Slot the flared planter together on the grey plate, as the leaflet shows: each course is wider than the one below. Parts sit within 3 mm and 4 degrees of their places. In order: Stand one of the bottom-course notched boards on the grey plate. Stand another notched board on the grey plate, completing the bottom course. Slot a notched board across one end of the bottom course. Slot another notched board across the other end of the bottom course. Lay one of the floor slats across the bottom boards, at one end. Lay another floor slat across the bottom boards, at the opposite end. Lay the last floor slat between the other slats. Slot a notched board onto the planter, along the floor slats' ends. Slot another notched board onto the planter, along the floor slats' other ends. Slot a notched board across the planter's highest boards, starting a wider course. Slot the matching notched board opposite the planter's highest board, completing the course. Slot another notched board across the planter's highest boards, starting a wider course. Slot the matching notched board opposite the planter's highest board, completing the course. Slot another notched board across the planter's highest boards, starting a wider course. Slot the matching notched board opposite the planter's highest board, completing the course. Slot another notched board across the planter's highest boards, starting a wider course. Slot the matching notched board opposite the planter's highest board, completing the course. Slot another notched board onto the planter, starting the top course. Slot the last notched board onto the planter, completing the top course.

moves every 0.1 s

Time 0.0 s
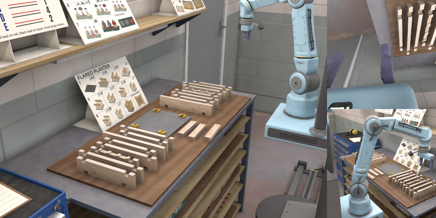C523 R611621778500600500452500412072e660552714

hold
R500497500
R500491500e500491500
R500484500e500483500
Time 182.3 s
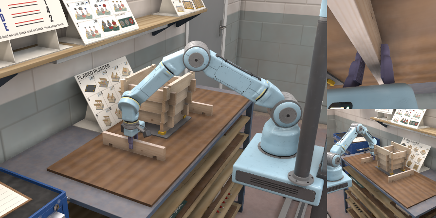C523 R462695600500600500452500412026e526593592

hold
hold
hold
hold
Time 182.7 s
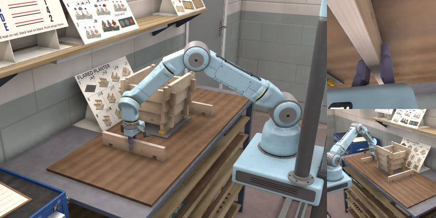C523 R462695600500600500452500412016e526593592

hold
hold
hold
R500488500
R500474500
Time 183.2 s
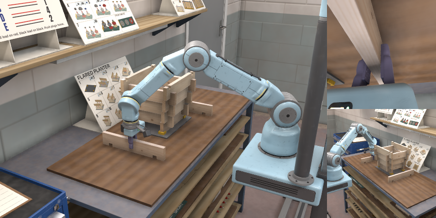C523 R462693600500600500452500412016e527592592

R501460500
R501454500
R500450502
R501451504
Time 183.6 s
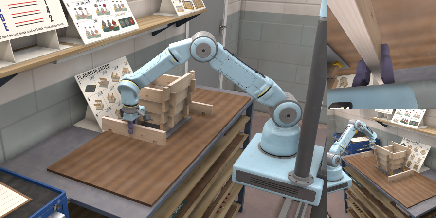C523 R462675600500600500452500412016e533582592

R502451508
R504453513
R506455519
R507458525
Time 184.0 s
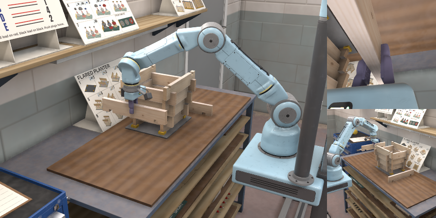C523 R464654605500600500452500412016e540574594

R508462528
R509465532
R510468536
R511471538
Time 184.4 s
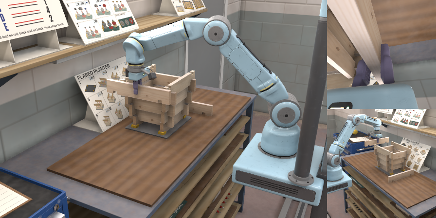C523 R468638619500600500452500412016e546570600

R511473539
R512474540
R512479542
R511486541
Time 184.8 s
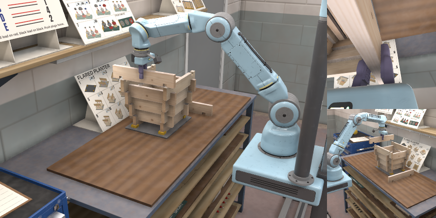C523 R473628636500600500452500412016e549568607

R508500530
R505512516
R502512506
hold
